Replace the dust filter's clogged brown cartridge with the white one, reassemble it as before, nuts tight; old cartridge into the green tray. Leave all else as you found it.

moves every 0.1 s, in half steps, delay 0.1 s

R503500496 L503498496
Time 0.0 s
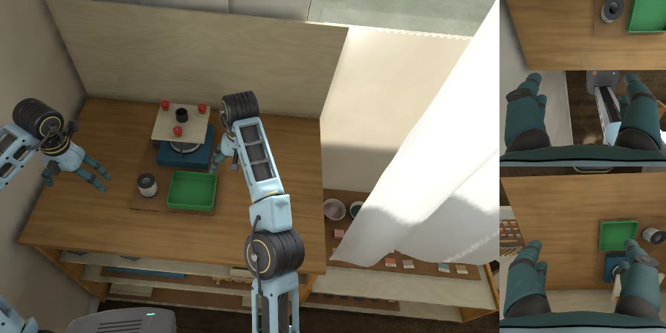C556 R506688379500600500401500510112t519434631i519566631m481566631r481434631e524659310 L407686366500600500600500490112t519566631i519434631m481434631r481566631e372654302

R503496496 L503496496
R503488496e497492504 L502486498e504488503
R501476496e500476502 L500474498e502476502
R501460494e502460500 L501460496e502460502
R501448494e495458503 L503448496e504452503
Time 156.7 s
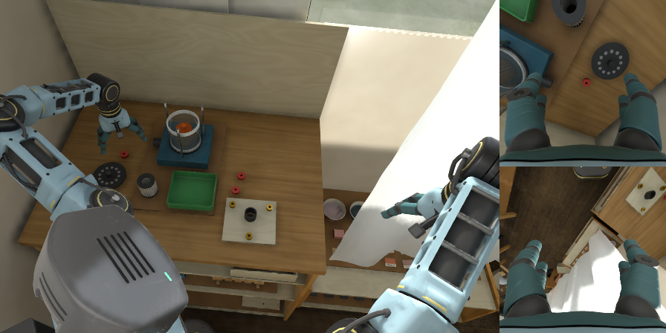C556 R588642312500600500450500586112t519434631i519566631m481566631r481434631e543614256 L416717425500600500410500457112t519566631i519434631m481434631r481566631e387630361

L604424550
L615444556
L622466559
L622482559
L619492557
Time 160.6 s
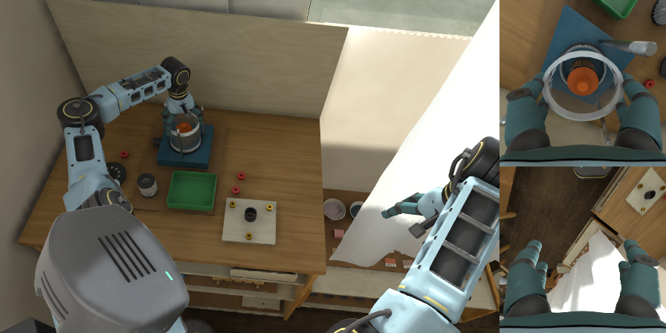C556 R589642312500600500450500586112t519434631i519566631m481566631r481434631e543614256 L460723447500600500410500457098t519558632i519443633m481443632r481558633e412658387

hold
L499492496
hold
hold
L499476496
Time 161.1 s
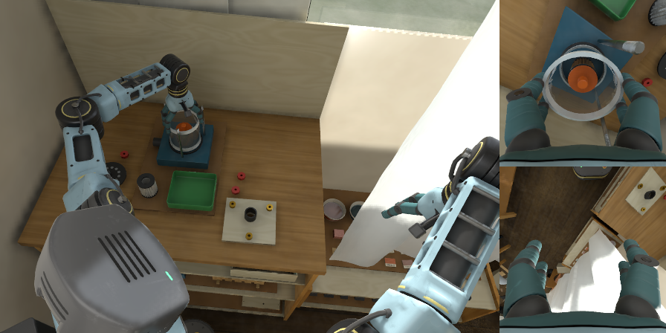C556 R589642312500600500450500586112t519434631i519566631m481566631r481434631e543614256 L460721447500600500410500457098t519558632i519443633m481443632r481558633e412657387

L499452496
L499418496
L499394496
L499374496
L499366496
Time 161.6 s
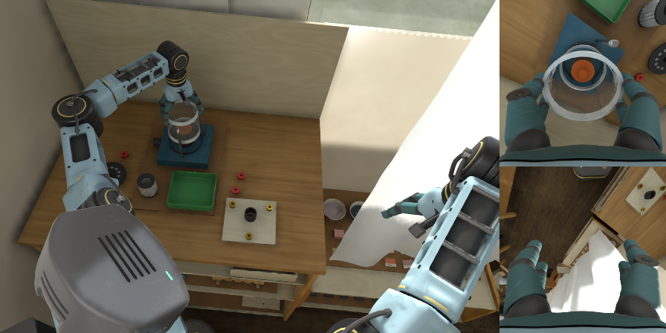C556 R589642312500600500450500586112t519434631i519566631m481566631r481434631e543614256 L460710447500600500410500457098t519558632i519443633m481443632r481558633e412655387

L501366496
L507376493
Re499506506 L525404484e548502517
Re499506504 L547432473e541484512
L577462459e536486514
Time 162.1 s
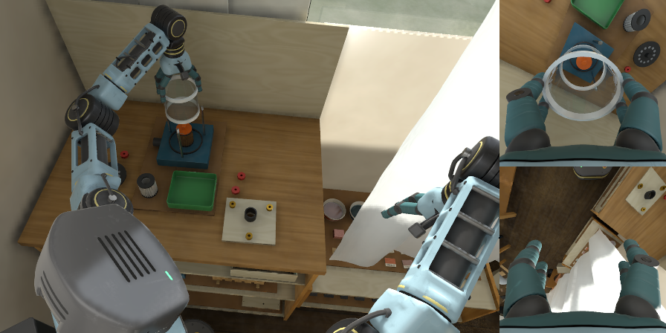C556 R588642312500600500450500586112t519434631i519566631m481566631r481434631e543614256 L461684447500600500410500457098t519558632i519443633m481443632r481557633e418657389

L599484446e545496513
L616500441e555506512
L623510438e563508514
L623524438
L617540439
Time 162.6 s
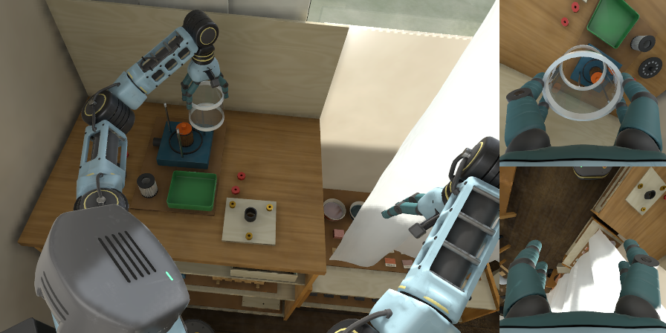C556 R589642312500600500450500586112t519434631i519566631m481566631r481434631e543614256 L484681436499600500410500457098t519558632i519443633m481443632r481557633e428656392

L608558444
L601574447
L594586452
L590594453
L588596453
